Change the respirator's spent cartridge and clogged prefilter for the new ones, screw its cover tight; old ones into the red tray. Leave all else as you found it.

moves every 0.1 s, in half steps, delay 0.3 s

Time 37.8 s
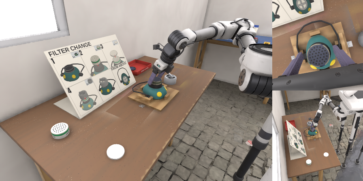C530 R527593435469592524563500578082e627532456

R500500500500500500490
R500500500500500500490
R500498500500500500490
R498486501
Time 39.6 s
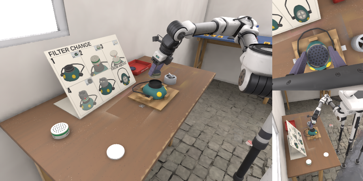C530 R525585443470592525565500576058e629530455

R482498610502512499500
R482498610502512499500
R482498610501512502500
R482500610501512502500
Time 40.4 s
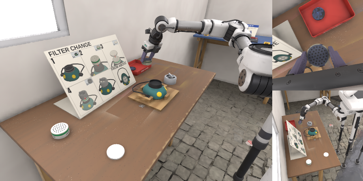C530 R518585488475592529577500564058e622535458

R482516600501512502500
R483528595503510501500
R484540585503510501500
R488560558
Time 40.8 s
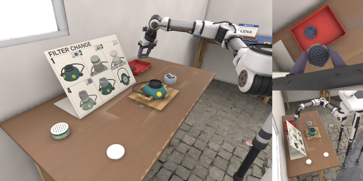C530 R515586510478592531582500558058e612538460

R493576529
R497578509
R499566503500502500500
R500548500
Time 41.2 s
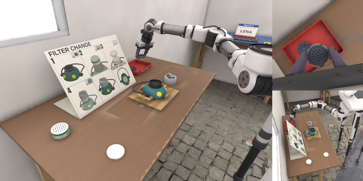C530 R513592526480592533585500552058e602545462

R499528498
R499512498
hold
R500502500
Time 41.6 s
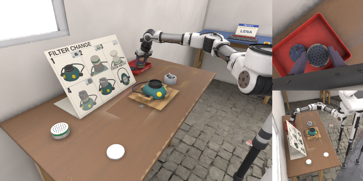C530 R512608528480592534586500552058e601551462

hold
hold
R500500500
R500500500500500500513
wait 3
R500496500
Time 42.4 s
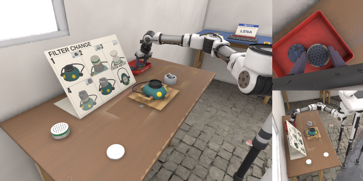C530 R512609528480592534586500552058e601552463

R500480500
R501460494500498500519
R506444472500496500500
R513444444499492498500
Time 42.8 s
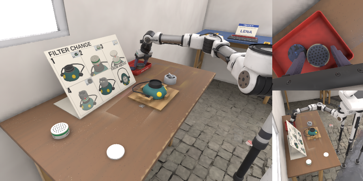C530 R512609528480592534586500552071e601552462

R520458417499488498500
R526480397497486499500e570486494
R527492389497484499500
R528498386497484499500
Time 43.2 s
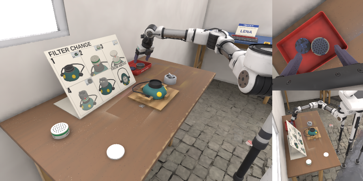C530 R514598520479592533584499555090e606546462

R527500384497484499500
R527502384497484499500
R527502384497484499500
R528502386497484499500
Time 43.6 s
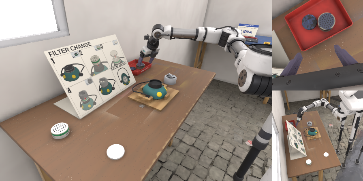C530 R519597498476592530577500563090e620543460

R528500386497482499500
R527502384497482499500
R525502385497484499500
R522502385497484499500
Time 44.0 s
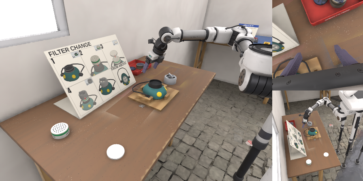C530 R525597474473593526570501572090e630541458

R517502384497482499500
R510500381498482501500
R503510355495474496500
R499498496500498500500 B500500500
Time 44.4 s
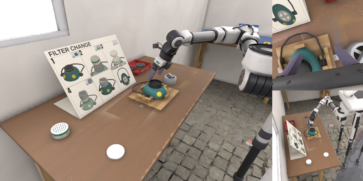C530 R529596452469592523562501579087e635539456

R498498497
R497500495500494500495
hold
R499502496499496498500
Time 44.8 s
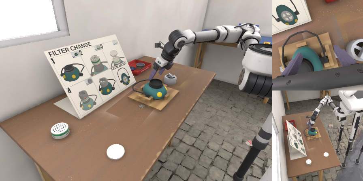C530 R529595451468591526564501577089e636538455

hold
R500500500499498498508
R498494504
R496482505
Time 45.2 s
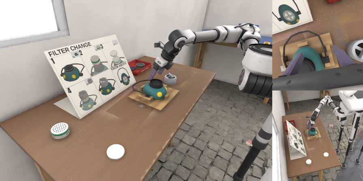C530 R529595451468591525563501578082e636538455

R495462503
R497448502
R498446501
R500458500
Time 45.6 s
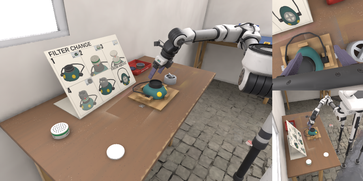C530 R529592451468591525562501578090e636537455

R500478500
hold
hold
R483500485500496500500
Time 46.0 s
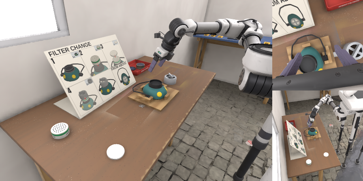C530 R528582451468591525562501578090e636533454

R465500465500492500500
R441500443500488500500
R424502428500484500500
R415502417500480500500
